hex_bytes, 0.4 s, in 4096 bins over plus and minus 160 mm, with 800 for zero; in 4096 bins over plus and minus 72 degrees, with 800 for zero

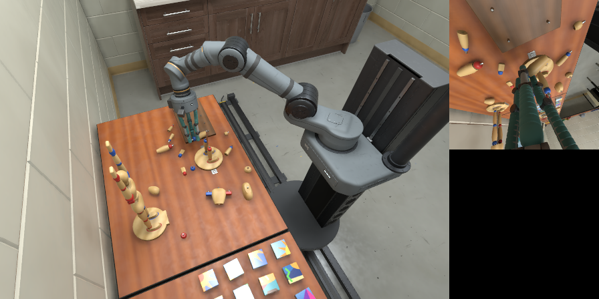R -132 843 709, 14 93 -33, 75 11 65, 25. Base. Camera 920, 0 79 61, 100 0 0

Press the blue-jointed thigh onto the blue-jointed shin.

59F9BE66898960E631FFB800800800
